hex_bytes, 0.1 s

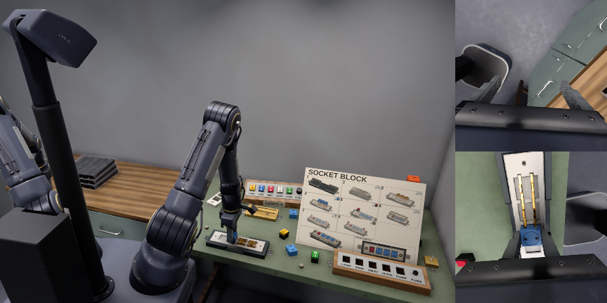R -4 829 982, 0 100 0, -34 0 -94, 35. L -757 697 1090, 0 100 0, -18 0 98, 110. Base. Camera 877, -1 43 90, 100 3 0

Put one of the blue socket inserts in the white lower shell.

8037FC80D800800800C56800800800800800800000800800800
